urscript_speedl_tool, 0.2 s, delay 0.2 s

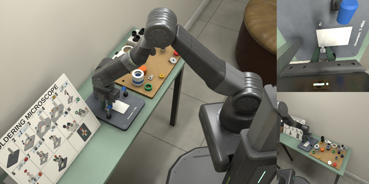R -154 1219 923, -8 99 -15, 87 0 -49, 23. Base. Camera 1236, -1 77 64, 100 1 0

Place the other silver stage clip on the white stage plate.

speedl(in_tool([-0.006, 0.001, -0.047, 0.00, 0.00, 0.00]), a=5)
rq_move(181)
set_base([0.000, 0.000, 0.00])
